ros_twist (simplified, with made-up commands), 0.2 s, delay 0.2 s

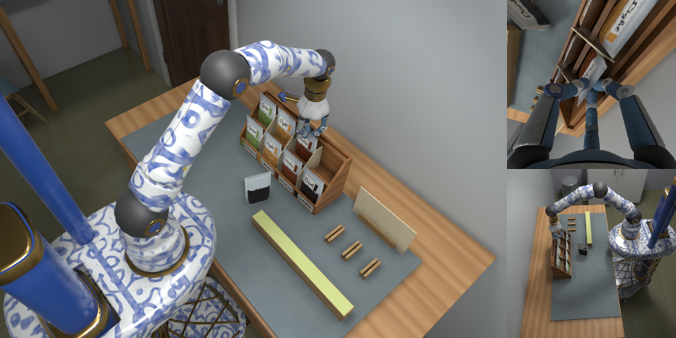R 607 -1 219, 0 2 -100, 100 -4 0, 5, tips 0 -12 147, 7 6 146, -8 6 146. Base. Camera -55 -486 1078, 41 45 -79, 74 -67 0

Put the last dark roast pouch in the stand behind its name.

twist: {linear: {x: -0.005, y: -0.004, z: 0.100}, angular: {x: 0.00, y: 0.00, z: -0.04}}
gripper: {position: 0.031}
thumb: {thumb_x: 0.000, thumb_y: 0.000, thumb_z: 0.000}
index: {index_x: 0.009, index_y: 0.007, index_z: 0.000}
middle: {middle_x: -0.009, middle_y: 0.007, middle_z: 0.000}
cmd_vel: {linear: {x: 0.000, y: 0.000}, angular: {z: 0.00}}
